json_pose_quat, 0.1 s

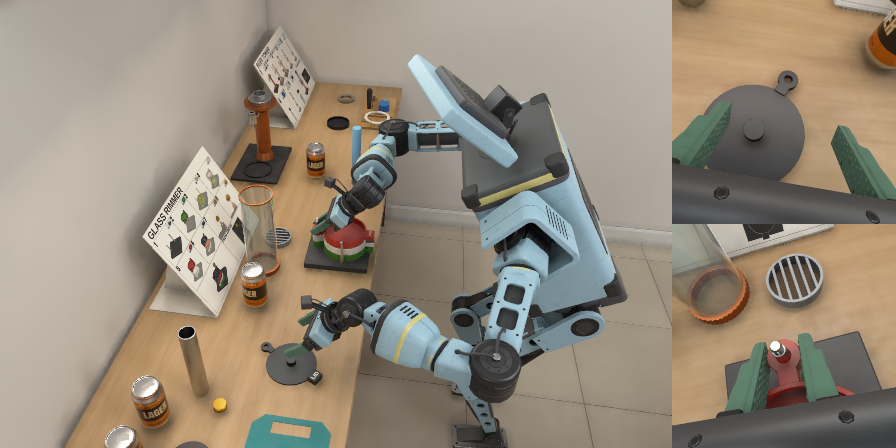R 603 30 92, 71 -2 -70, -4 -100 -1, 26. L 578 428 77, 69 -9 -71, -13 -99 0, 89. Base. Camera 352 1287 1146, 12 -77 -63, -99 -15 0
{"right": {"position": [0.603, 0.030, 0.092], "rotation": [0.004, 0.923, -0.021, 0.384], "gripper": 0.026}, "left": {"position": [0.578, 0.428, 0.077], "rotation": [0.027, 0.924, -0.060, 0.377], "gripper": 0.089}, "base": [0.000, 0.000, 0.000]}

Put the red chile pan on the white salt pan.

{"right": {"position": [0.603, 0.029, 0.091], "rotation": [0.005, 0.923, -0.020, 0.383], "gripper": 0.038}}
